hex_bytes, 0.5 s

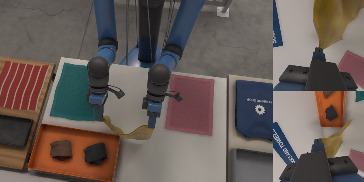R -164 811 158, -9 74 -66, 11 67 74, 3. L 50 808 127, -9 75 -66, 11 67 74, 2. Base. Camera 2039, -1 95 32, 100 1 0

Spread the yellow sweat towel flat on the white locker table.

800800800800800800FFF800800800800800800FFF800800800
